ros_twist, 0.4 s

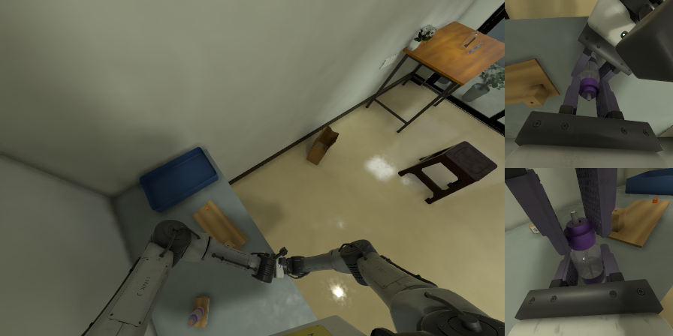R 174 -41 53, 26 96 -9, 97 -26 0, 38. L 173 -44 111, 0 0 -100, -99 -14 0, 29. Base. Camera 220 -14 986, 43 -10 -90, -23 -97 0

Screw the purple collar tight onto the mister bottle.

right_twist: {linear: {x: 0.000, y: 0.000, z: 0.000}, angular: {x: 0.00, y: 0.00, z: 0.00}}
right_gripper: {position: 0.001}
left_twist: {linear: {x: 0.002, y: 0.001, z: 0.000}, angular: {x: 0.00, y: 0.00, z: -0.01}}
left_gripper: {position: 0.044}
cmd_vel: {linear: {x: 0.000, y: 0.000}, angular: {z: 0.000}}
